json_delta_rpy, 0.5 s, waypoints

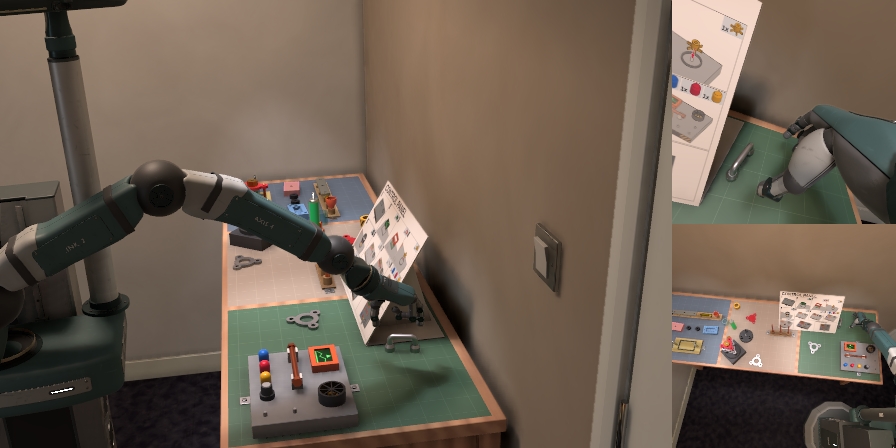R -16 752 105, -30 13 -95, 33 94 2, 52, tips 15 1 124, 15 92 126, 7 44 74. Base. Camera 1293 335 867, -91 20 -36, 23 97 -4

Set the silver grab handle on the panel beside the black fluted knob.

{"arm": {"position": {"x": -31.9, "y": 22.7, "z": -26.5}, "rotation": {"roll": -0.1, "pitch": 3.0, "yaw": -1.5}, "thumb": {"thumb_x": 0.0, "thumb_y": 0.1, "thumb_z": 0.0}, "index": {"index_x": 0.0, "index_y": 0.2, "index_z": 0.0}, "middle": {"middle_x": 0.0, "middle_y": -0.2, "middle_z": -0.6}}}
